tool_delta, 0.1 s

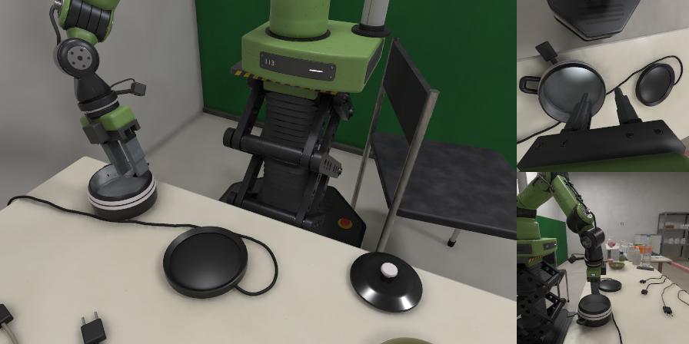R -248 432 582, 28 95 -13, 86 -31 -41, 42. Camera 1116, 1 60 80, 100 -2 0

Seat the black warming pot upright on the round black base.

R501501506
